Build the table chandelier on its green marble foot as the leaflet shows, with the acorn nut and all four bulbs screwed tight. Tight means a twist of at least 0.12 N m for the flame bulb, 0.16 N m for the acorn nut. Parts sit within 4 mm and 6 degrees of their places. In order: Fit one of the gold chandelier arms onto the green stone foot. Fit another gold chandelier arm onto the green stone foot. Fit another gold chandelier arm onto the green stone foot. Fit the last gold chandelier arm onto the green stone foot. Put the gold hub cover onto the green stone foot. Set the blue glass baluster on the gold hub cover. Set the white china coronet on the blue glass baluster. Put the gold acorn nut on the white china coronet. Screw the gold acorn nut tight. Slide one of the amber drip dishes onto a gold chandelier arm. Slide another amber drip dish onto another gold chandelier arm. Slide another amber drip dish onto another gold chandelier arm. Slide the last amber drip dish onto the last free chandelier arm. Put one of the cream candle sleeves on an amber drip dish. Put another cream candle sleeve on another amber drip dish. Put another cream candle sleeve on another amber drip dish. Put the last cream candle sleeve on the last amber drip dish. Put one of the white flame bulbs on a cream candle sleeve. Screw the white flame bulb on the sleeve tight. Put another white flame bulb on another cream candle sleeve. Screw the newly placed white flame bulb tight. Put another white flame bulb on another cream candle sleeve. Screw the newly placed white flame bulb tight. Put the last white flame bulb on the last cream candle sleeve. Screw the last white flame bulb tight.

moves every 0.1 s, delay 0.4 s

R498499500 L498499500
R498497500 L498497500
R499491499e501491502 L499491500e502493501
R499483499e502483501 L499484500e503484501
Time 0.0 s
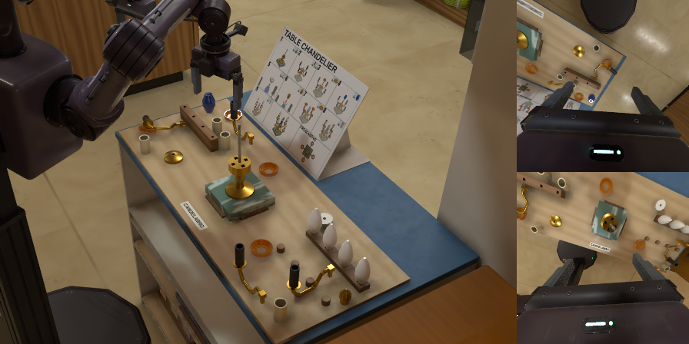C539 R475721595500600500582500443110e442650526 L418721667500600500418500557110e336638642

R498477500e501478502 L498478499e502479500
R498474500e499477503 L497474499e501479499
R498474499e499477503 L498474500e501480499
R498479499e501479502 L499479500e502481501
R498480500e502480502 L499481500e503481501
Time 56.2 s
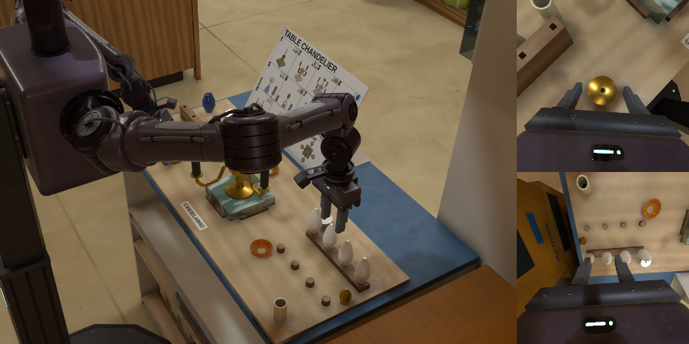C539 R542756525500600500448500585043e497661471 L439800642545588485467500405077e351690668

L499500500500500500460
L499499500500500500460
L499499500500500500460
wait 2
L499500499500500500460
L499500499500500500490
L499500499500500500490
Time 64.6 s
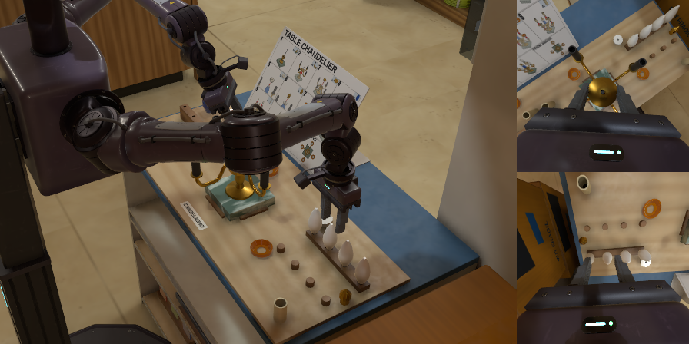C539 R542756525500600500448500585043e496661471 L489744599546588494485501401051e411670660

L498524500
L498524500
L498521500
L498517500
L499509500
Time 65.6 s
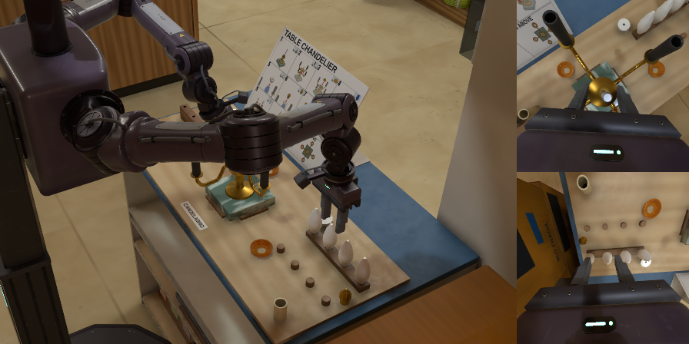C539 R542756525500600500448500585043e496661471 L490767599546588493485501401051e413683660

hold
hold
hold
hold
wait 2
L493488501e498491502
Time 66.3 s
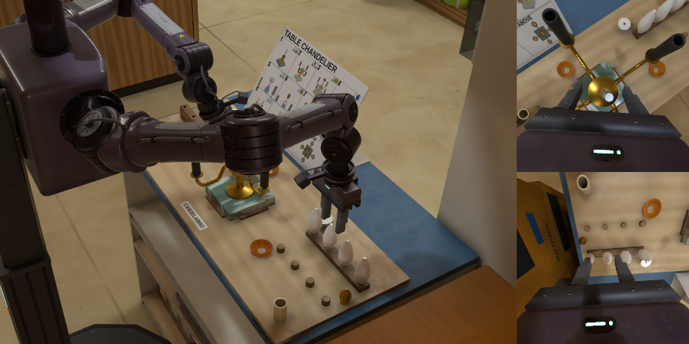C539 R542756525500600500448500585043e496661471 L489767600546588493485501401077e412684660

L487477504
L479466512500500501500
L472460522500499502500
L470464535501498502500
L472473546501498503500
L475484554500498504500
L478492559500498504500e451498509
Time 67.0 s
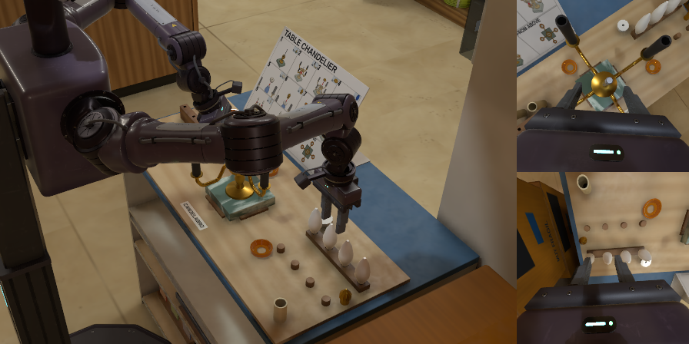C539 R542756525500600500448500585043e496662471 L484758602546589493485500401077e407678663

L481500561501497505500
L483506561501497506500
L485511560500497506500
L487513560500496506500
L487517560501496506500
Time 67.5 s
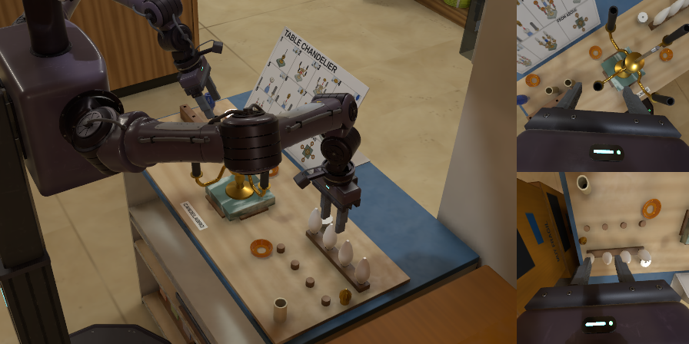C539 R542756525500600500448500585043e496662471 L470746627541591496489500401077e380673671

L488520558501496506500
L491522557501496505500e507500500
L492524556501497504500e512501500
L493525555501498503500
L494529552500498503500
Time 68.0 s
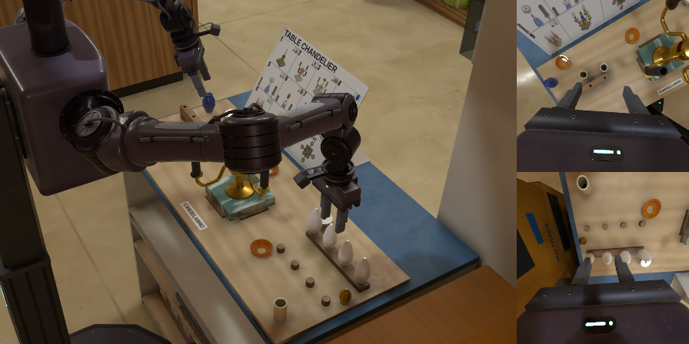C539 R542756525500600500448500585043e496661471 L462752661531595498495500400077e367677671

L496533548500498502500
L497534541501499502500
L499529526501499501500
L501521512
L500511503
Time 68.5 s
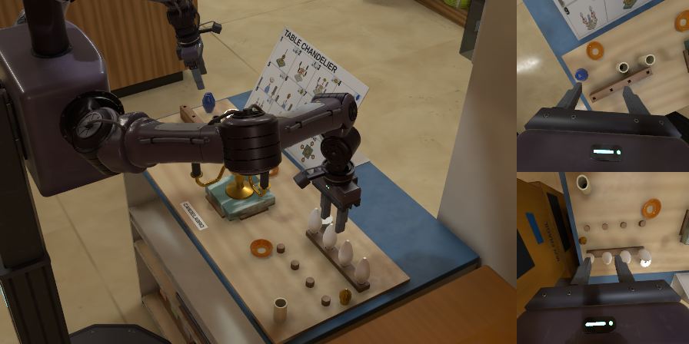C539 R542756525500600500448500585043e496662471 L457767692523597499500499400077e372679671

L499503500
hold
hold
hold
hold
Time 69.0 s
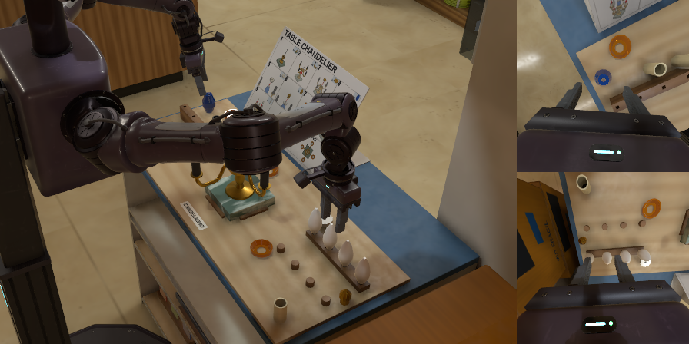C539 R542756525500600500448500585043e496662471 L457781706521598500502499400077e381684671

L500499498
L500499497
L500499498
hold
hold
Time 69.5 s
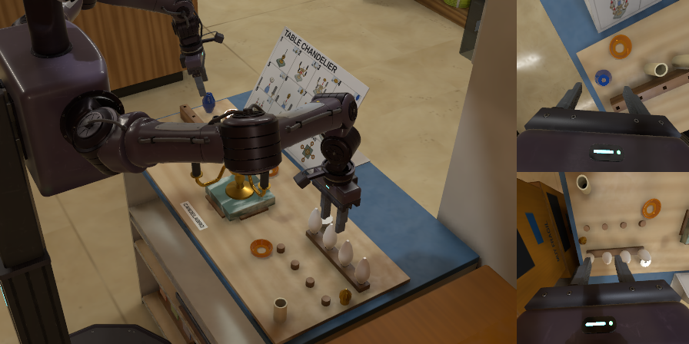C539 R542756525500600500448500585043e496662471 L457781706521598500502500400077e381684671

L501508499500500500486
L502518498
L503525498
L505527500
L504523500501500500500
L503516499
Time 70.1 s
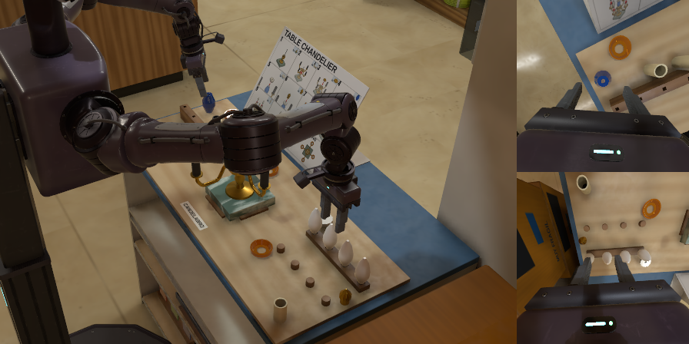C539 R542756525500600500448500585043e496662471 L458782705521598500502500400077e382685671

L502512499
L501510499
L500505499
hold
hold
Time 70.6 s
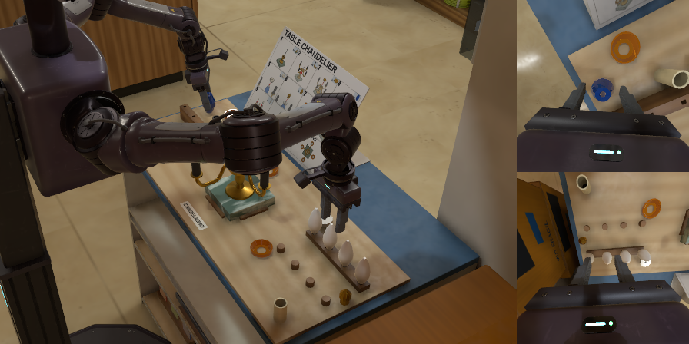C539 R542756525500600500448500585043e496662471 L460795705521598500502500400063e389692669

hold
hold
L498499499
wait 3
L499499500500500500460
L499499500500500500460
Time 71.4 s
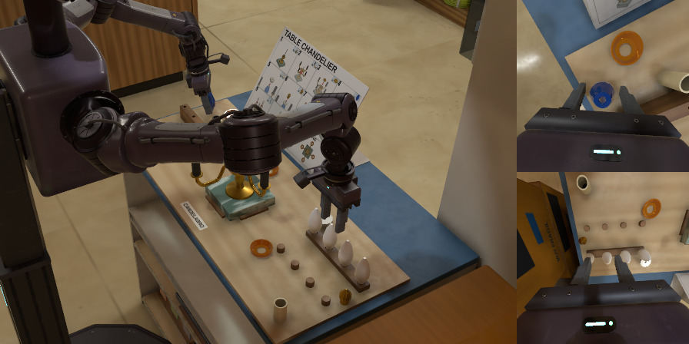C539 R542756525500600500448500585043e496662471 L461798705521598501502500400063e390693669

L499499499500500500460
hold
hold
L499499499500500500460
L499499499500500500460
L499499499500500500490
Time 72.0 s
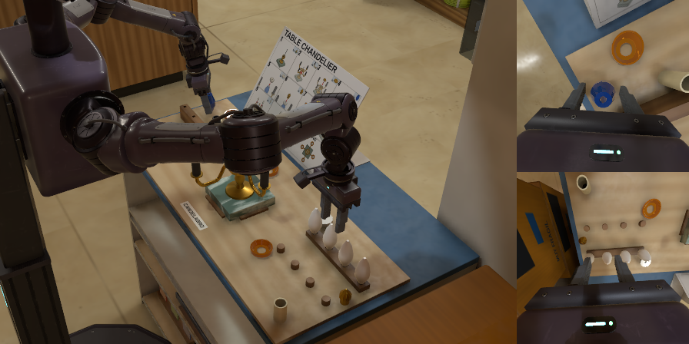C539 R542756525500600500448500585043e496662471 L461798706521598501502500400063e390693669

L499493498500500500490
L499481496500500500490
L502468488
L505458475
L508454463e490478503
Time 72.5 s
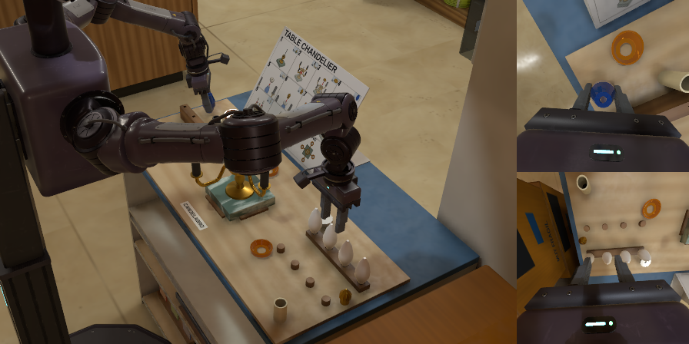C539 R542756525500600500448500585043e496662471 L461798705521598501502500400041e390693669

L511456455
L512460452
L512462451
L512463449
L513465447
